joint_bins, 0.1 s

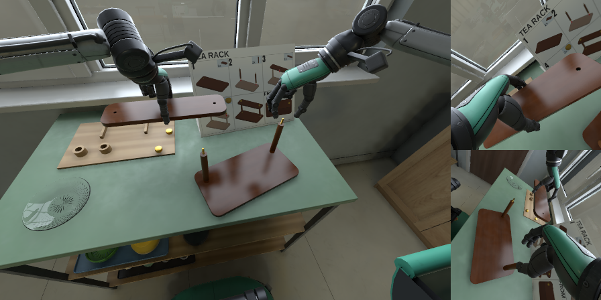R joints 111 71 -100 98 124 -69 -53, 486 -263 210, 0 0 -100, 27 96 0, 42, tips 14 18 125, 24 75 126, 7 75 126, -10 40 66, -22 40 59. L joints 108 34 -96 101 63 -74 72, 565 54 207, 1 0 -100, -100 1 -1, 84, tips 15 3 124, 24 -96 125, 6 -96 125, -11 -43 56, -22 -42 51. Torso joints 244. Base. Head -11 41. Camera 136 -17 493, 65 -15 -75, -20 -98 3

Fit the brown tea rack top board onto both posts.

128 128 128 128 128 128 128 112 128 128 128 128 128 128 128 128 128 128 128 128 128 128 128 128 122 129 130 127 123 135 183 128 128 128 128 128 128 128 128 128 128 128 128 128 128 128 128 128 128 128 128 128
